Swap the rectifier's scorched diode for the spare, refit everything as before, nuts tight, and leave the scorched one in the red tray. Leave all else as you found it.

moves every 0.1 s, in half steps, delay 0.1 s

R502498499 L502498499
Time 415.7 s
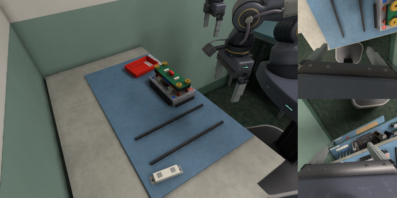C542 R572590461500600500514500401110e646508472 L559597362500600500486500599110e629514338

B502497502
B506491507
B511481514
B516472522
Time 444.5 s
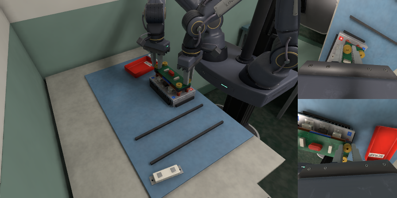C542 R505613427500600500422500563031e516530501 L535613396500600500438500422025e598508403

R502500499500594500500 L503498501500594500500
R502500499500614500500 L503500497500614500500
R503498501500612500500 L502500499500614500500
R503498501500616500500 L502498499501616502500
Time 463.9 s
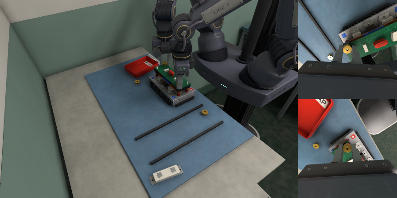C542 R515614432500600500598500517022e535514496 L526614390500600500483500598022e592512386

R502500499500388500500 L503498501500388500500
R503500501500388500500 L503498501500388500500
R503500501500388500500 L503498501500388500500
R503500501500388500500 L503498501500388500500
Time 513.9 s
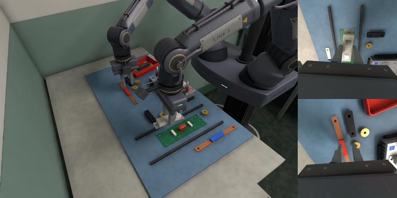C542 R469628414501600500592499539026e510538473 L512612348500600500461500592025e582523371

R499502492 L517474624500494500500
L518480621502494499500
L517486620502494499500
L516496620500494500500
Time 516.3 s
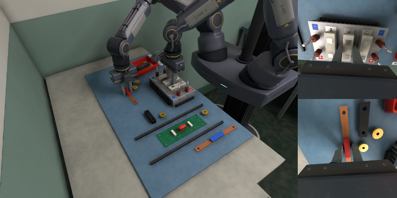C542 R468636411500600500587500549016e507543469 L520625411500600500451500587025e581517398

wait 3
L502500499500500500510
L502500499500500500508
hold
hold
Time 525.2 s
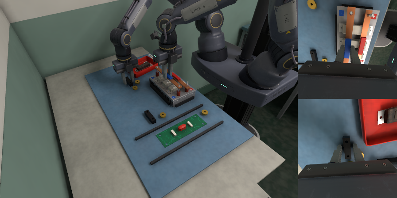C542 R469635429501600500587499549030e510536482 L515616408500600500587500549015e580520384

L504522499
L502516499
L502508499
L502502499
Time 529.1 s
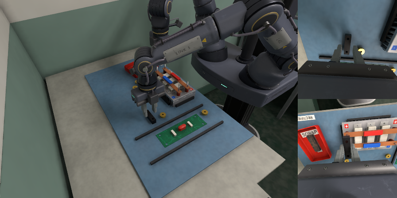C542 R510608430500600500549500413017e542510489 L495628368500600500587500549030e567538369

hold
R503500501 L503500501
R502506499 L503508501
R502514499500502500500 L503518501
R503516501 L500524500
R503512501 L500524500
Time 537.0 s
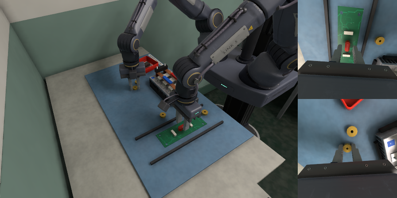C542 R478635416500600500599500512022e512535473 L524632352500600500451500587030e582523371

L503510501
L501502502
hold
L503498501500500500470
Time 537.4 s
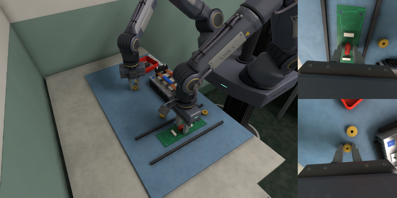C542 R478635416500600500599500512022e512535473 L524634353500600500451500587030e581524371

hold
hold
L500500500
hold
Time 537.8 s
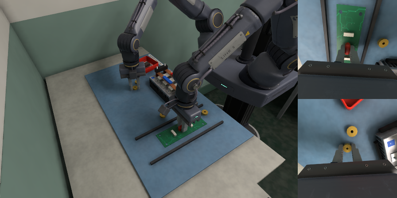C542 R478635416500600500599500512022e512535473 L525634353500600500451500587013e581524371

hold
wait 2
L503490501
L501474504498502501500
L500444517498512501500
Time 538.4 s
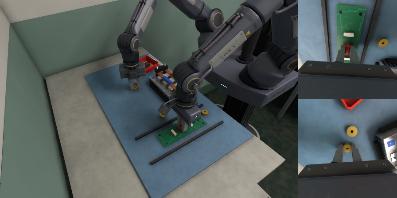C542 R478635416500600500599500512022e512535473 L524632353500600500451500587013e582523371

L500418534500526500500
L496410563500548500500
L494414592500570500500
L493430612502584499500
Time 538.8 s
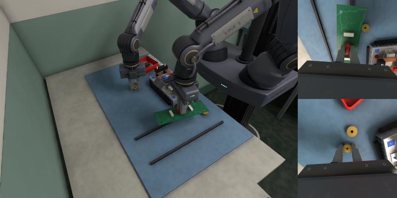C542 R478635416500600500599500512022e512535473 L524614366500600499484501599013e591515376

L492444621502592499500
L492458625500596500500
L491468629500598500500
L492486627500596500500
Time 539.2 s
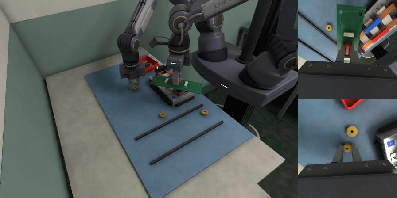C542 R478635416500600500599500512022e512535473 L522604393500600500554500584013e592513380

L493502616500588500500
L496516581500562500500
L498522541500532500500
L501516515502512499500
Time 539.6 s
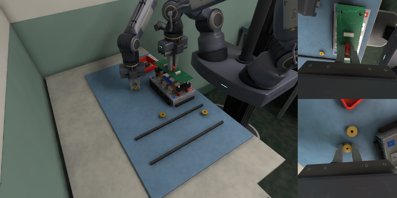C542 R478635416500600500599500512022e512535473 L520607411500600499587500550013e587515384

hold
L502500499501500502500
hold
L502498499
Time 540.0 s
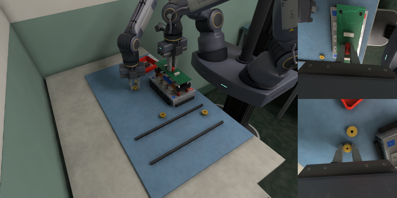C542 R478635416500600500599500512022e512535473 L520608411500600500587500549013e586516384

hold
hold
L502498499
L501498497
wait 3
L503508501
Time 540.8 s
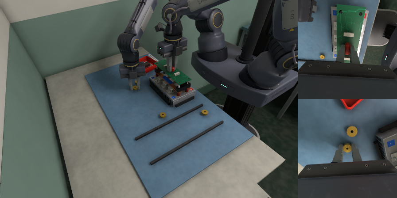C542 R478635416500600500599500512022e512535473 L520608411500600500587500549013e586516384

L502516499
L502516499
L502512499
L502512499
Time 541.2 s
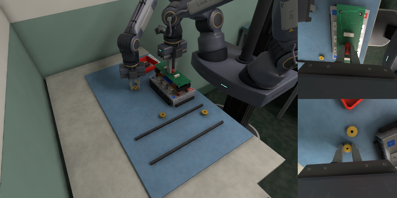C542 R478635416500600500599500512022e512535473 L520611411500600500587500549013e585516384

L502512499
L503508501
L503506501
hold
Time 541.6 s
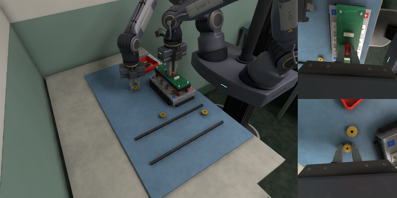C542 R478635416500600500599500512022e512535473 L520613411500600500587500549013e584517384

hold
hold
L503500501500500500515
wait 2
L502500499
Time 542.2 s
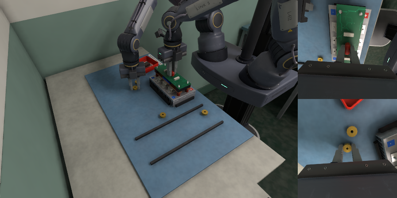C542 R478635416500600500599500512022e512535473 L520614411500600500587500549024e584517385

hold
hold
L502490499
L503472501
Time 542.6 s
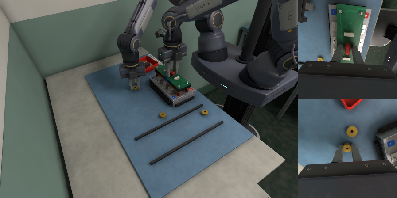C542 R478635416500600500599500512022e512535473 L520614411500600500587500549028e584517384

L498462488501486502503
L490464463500460500500
L482484436500432500500
L477512417500408500500
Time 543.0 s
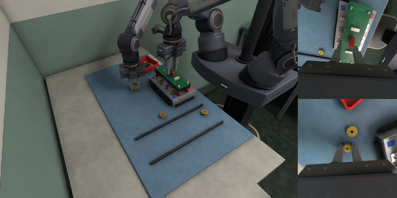C542 R478635416500600500599500512022e512535473 L518607403500600500569500572031e587516383

L475536405500396500500
L473550399500392500500
L471562402500392500500
L473570406500396500500
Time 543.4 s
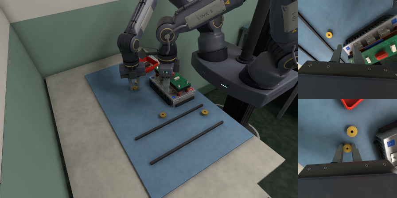C542 R478635416500600500599500512022e512535473 L511617382501600500496500600031e580521381

L479566422499414503500
L488554451499446503500
L496532478498474501500
L501512491
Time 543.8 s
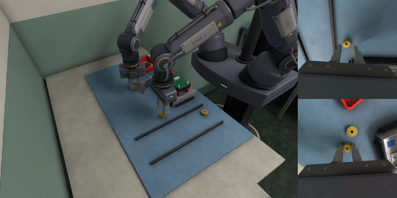C542 R478635416500600500599500512022e512535473 L508629370500600500453500588031e573527380

hold
L501498502
hold
L501504502
L503514501
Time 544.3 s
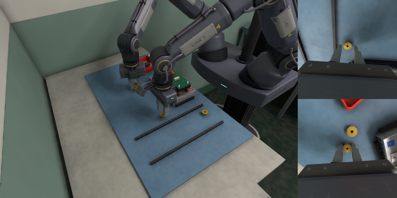C542 R478635416500600500599500512022e512535473 L508630370500600499452501588031e572527380

L503520501
L503520501
L503518501501500502500
L502512499
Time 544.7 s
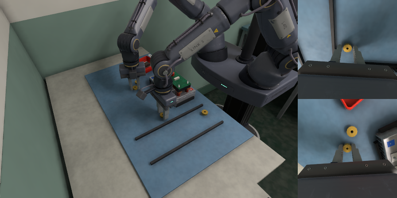C542 R478635416500600500599500512022e512535473 L508635370500600500452500588031e571529379

L500504500
hold
hold
L503498501500500500469
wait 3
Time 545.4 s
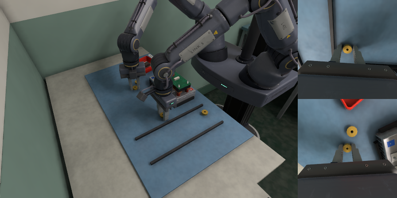C542 R478635416500600500599500512022e512535473 L508635370500600500452500588031e570529379

L502500499
hold
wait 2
R502490499 L502490499
R504474500500496500500 L503476501500494500500
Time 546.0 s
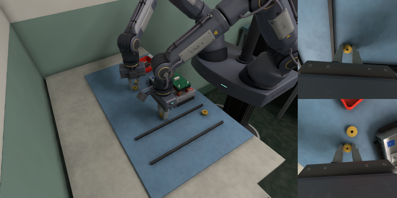C542 R478635416500600500599500512022e512535473 L508635370500600500452500588022e571529379

R517444506500474500500 L509454512500472500500
R533422513500448500500 L519436521500446500500
R546420521500422500500 L527434526500428500500e530460546
R557430526500400500500 L529440532500414500500e532462552
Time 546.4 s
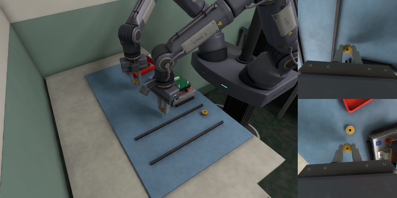C542 R482622418500600500592500540022e518527481 L510624373500600500429500570022e577522386

R559446527500394500500 L530448534500412500500
R559454527502392499500 L530452534500408500500
R561460526502392499500 L530458534500408500500
R560466524501392497500 L531462531502410499500
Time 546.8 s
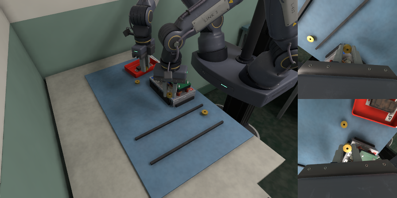C542 R495611424499600500535500594022e524521492 L516613380499600500401500510022e584515396

R560472524499392498500 L531466531500410500500
R559480525500394500500 L529472532500412500500
R559490527500396500500 L527482531500416500500
R554500524500404500500 L524494525500426500500
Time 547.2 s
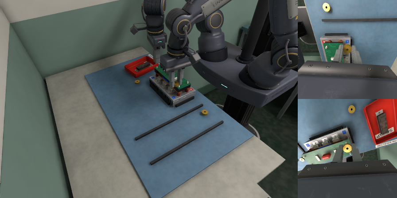C542 R508606429499600500455500589022e530518500 L523607387500600500416500445022e591511405

R538510516500434500500e499504520 L517506517500450500500
R522518507501464497500e488510507 L510514509500474500500
R510514503501484497500 L505512502
R504504500500496500500 L502504499500498500500
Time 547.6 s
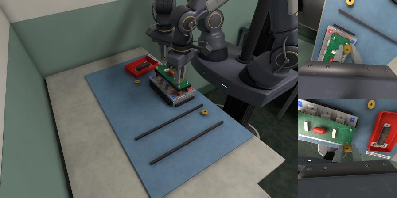C542 R515608432500600500422500562022e529519502 L526609390500600500438500421022e591511409

L502498499
hold
L502500499
R502506499 L503508501
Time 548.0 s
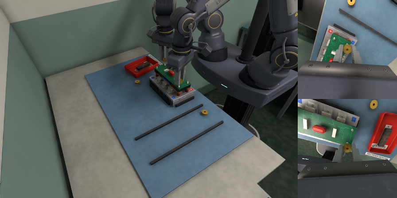C542 R515609432500600500421500562022e530519503 L526609390500600500438500421022e591511409

R503516501 L503514501
R503516501 L501514502
R500512500 L503512501
R502510499 L503510501
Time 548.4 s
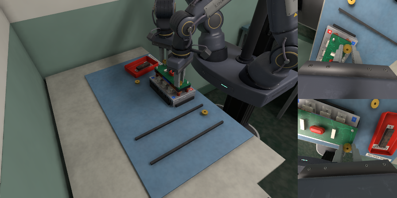C542 R515612432500600500421500562022e528519502 L525612390500600500438500421022e590512410

R502508499 L502508499
hold
hold
R503500501500546500500 L503500501500546500500
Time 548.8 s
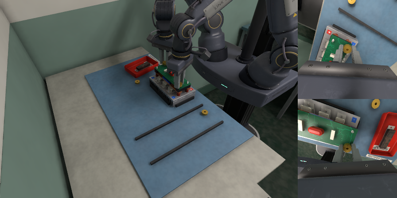C542 R515613432500600500421500562022e527520501 L526613390500600500438500421022e589513410

R504500500500594500500 L503500501500594500500
R504500499500610500500 L503500501500610500500
R504500499500612500500 L503500501500612500500
R504500499501610502500 L503500501500612500500
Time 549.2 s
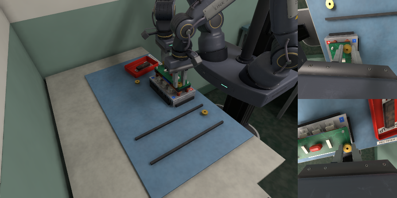C542 R515613432500600500486500599022e531517499 L526613390500600500401500486022e591511401

R504500499500612500500 L503500501500612500500
R504500499500614500500 L502500499500612500500
R502500499500612500500 L502500499500610500500
R502500499500612500500 L502500499500612500500
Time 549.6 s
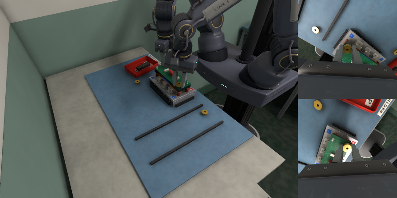C542 R515613432500600500565500576022e535514496 L526613390500600500424500565022e592511392

R501500497500612500500 L502500499500612500500
R501500497500610500500 L502500499500610500500
R501500497500612500500 L502500499500612500500
R501500497500612500500 L502500499500612500500e499506475
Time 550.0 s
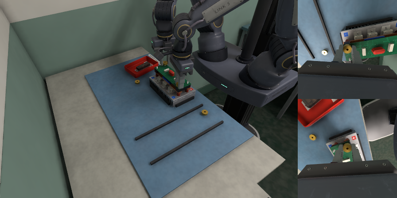C542 R515613432500600500600500502022e538512494 L526613390500600500498500600022e592513384

R502500499500612500500 L502500499500612500500
R500500500500612500500 L502500499500612500500
R500500500500612500500 L502500499500612500500
R500500500500612500500 L502500499498612501500
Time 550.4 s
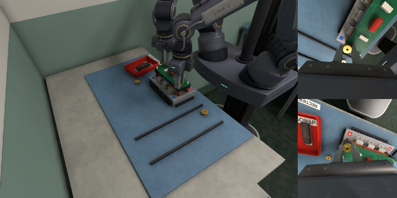C542 R515613432500600500575500434022e540511492 L526613390500600500566500575022e592514379

R500500500500612500500 L502500499498610501500
R500500500500612500500 L502500499500612500500
R500500500500610500500 L500500500500610500500
R500500500501610502500e506498493 L500500500498610501500
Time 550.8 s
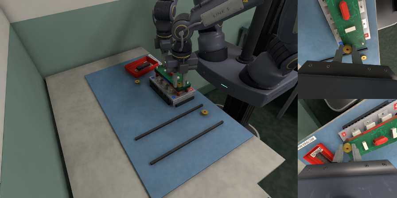C542 R515613432500600500490500400022e543509489 L526613390500600500599500490022e592517371

R501500502501612502500 L500500500500612500500
R501500502500614500500 L500500500500614500500
R503500501500612500500 L500500500501610502500
R503500501501610502500 L501500502501610502500
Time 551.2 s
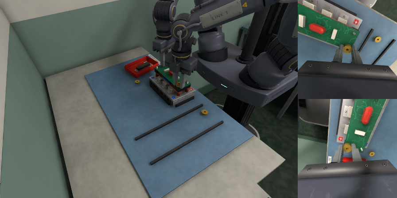C542 R515613432500600500418500442022e546509488 L526613390500600500558500418022e591520365

R503500501500602500510 L501500502500602500510
R503500501500564500509 L503500501500564500509
R503500501501516502500 L503500501501516502500
R502500499500456500500 L503500501501456502500
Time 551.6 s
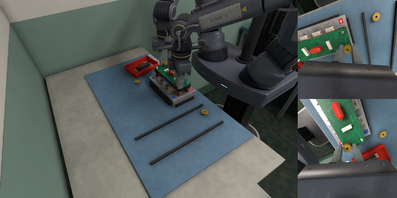C542 R515613432500600500401500487032e547508486 L526613390500600500513500401022e591522361

R502498499500410500500 L503500501500410500500
R503498501500392500500 L501498502500392500500
R503498501500390500500 L501498502500390500500
R501498502500388500500 L503498501500388500500
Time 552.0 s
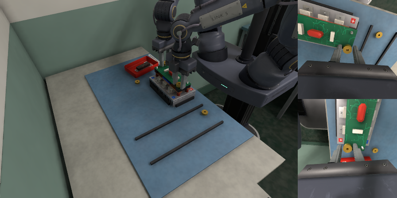C542 R515613432500600500430500429031e546509488 L526613390500600500571500430031e591520365

R500498500500390500500 L502498499500390500500
R502498499500388500500 L502498499500388500500
R503500501500388500500 L501498502498388501500
R503500501500390500500 L503498501498390501500e498486535
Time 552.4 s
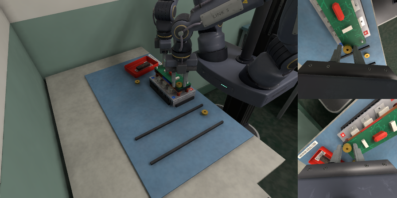C542 R515613432500600500517500402031e542510491 L526613390500600500598500517031e592516373

R503498501500390500500 L503498501500390500500
R503498501500390500500 L502500499500390500500
R502500499500388500500 L502500499500388500500
R502500499500390500500 L503498501500390500500
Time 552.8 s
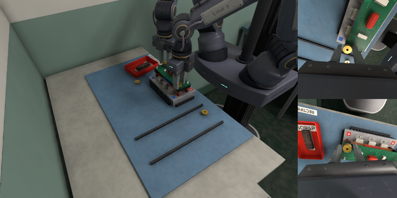C542 R515613432500600500585500447031e540511493 L526613390500600500552500585031e592514380

R500498500500390500500 L503498501500390500500
R503498501500388500500 L501500502501388502500
R503500501500390500500e481512512 L500500500501392502500
R503500501500388500500 L502498499500390500500
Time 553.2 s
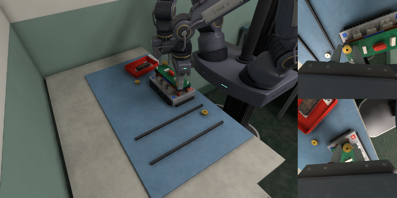C542 R515613432500600500596500528031e537513495 L526613390500600500472500596031e592512386

R500498500500388500500 L503498501500388500500
R502498499501390502500 L503498501500388500500
R502498499501388502500 L502500499500388500500e493498543
R503500501500388500500 L502500499500390500500
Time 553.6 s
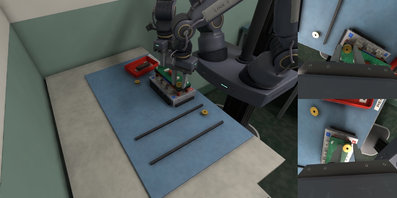C542 R515613432500600500542500591031e533515497 L526613390500600500409500542031e591511395

R503500501499390498500 L503498501500390500500
R503498501500390500500 L503498501500390500500
R500498500500388500500 L502498499501388502500
R502500499500390500500 L502500499500392500500
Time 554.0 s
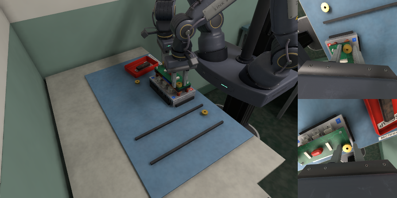C542 R515613432500600500460500592031e530518500 L526613390500600500408500460031e590512404

R502500499500400500469 L502500499500402500469
R503498501500438500500 L503498501500438500500
R502498499500478500500 L503498501500476500500
hold
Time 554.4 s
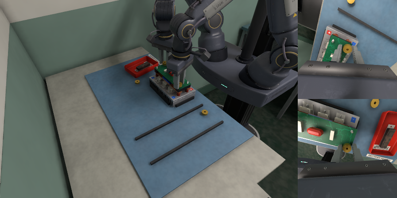C542 R515613432500600500421500562023e528520501 L525613390500600500439500421023e589513409

hold
R502498499500500500500
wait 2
R502498499500546500500 L504500499500548500500
R502498499500594500500 L504500499500594500500
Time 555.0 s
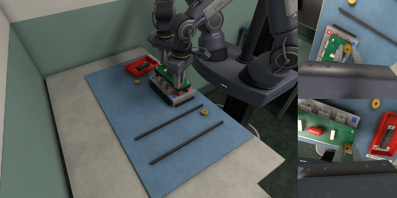C542 R515613432500600500430500572022e528519500 L526613390500600500428500431022e589512408

R502498499501610502500 L504500499500610500500
R502498499501612502500 L502500499500612500500
R502498499501614502500 L502500499500612500500
R502498499501612502500 L502500499500610500500
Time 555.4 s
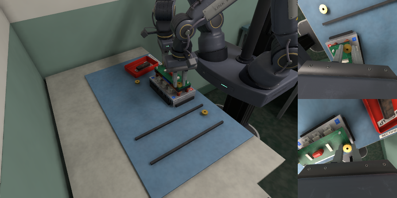C542 R515613432500600500508500600022e532516498 L526613390500600500400500508022e591511398

R502498499500610500500e511494494 L502500499500610500500
R503498501500610500500 L502500499500610500500
R503498501500612500500 L500500500500612500500
R503498501500610500500 L500500500500610500500
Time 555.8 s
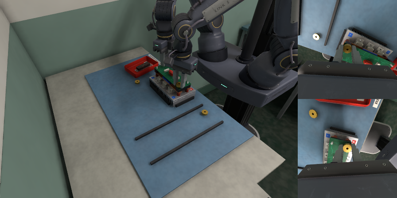C542 R515613432500600500579500561022e535514496 L526613390500600500439500579022e592512389

R503498501500612500500 L500500500500612500500
R503498501500610500500 L500500500500610500500
R503498501500610500500 L500500500501610502500
R503498501500612500500 L500500500501612502500
